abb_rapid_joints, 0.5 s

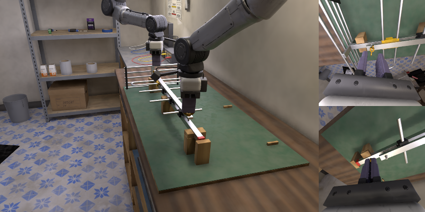R joints 18 70 -120 125 -13 -55 -53, -11 -340 155, 0 0 -100, 33 94 0, 2. L joints -34 33 -54 130 -11 -85 40, 22 137 176, 1 1 -100, -37 -93 -1, 24. Torso joints 672. Base. Camera -277 -950 463, 25 87 -41, 96 -28 0
T_ROB_R: MoveAbsJ [17.7,69.8,-120.2,125.2,-12.9,-55.5,-53.3], vmax, fine, tool0;
T_ROB_R: g_MoveTo 2.5;
T_ROB_L: MoveAbsJ [-34.4,33.4,-53.9,129.9,-11.5,-84.6,39.7], vmax, fine, tool0;
T_ROB_L: g_MoveTo 24.0;
Set_torso [672.3];
Set_base [0.0,0.0,0.0];

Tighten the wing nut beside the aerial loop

T_ROB_R: MoveAbsJ [19.3,66.8,-118.7,130.2,-8.2,-62.4,-56.0], vmax, fine, tool0;
T_ROB_R: g_MoveTo 0.5;
T_ROB_L: MoveAbsJ [-34.4,33.4,-53.9,129.9,-11.4,-84.5,39.7], vmax, fine, tool0;
Set_base [0.1,-0.2,0.0];
